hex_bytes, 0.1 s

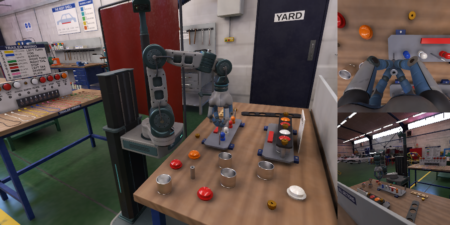R 218 384 848, 0 100 0, 96 0 26, 11, tips 0 -15 156, 15 0 156, 0 15 156, -15 0 156. Base. Camera 524, -2 35 94, 100 7 0

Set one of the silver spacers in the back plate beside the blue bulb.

80080082C800800800FFF800800800800800800800800800800800800800800800
